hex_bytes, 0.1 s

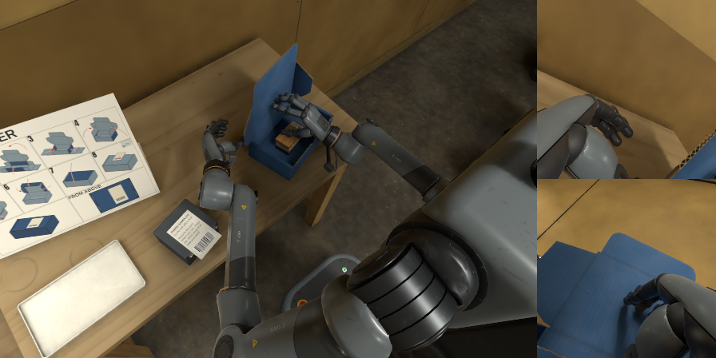R 81 790 617, -87 38 33, -28 -91 30, 85, tips 17 1 124, 29 102 125, 6 104 124, -18 103 121. L -58 765 548, 56 37 74, 80 0 -60, 51, tips 17 -14 124, 27 -81 125, 6 -81 124, -16 -82 121. Base. Camera 1694, 5 88 47, 100 -5 0

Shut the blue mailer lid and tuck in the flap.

8008008008008008000AF80080080080080080080080080080080080083985B8787B580A81A72F800800800800800800800800800800800800800800800
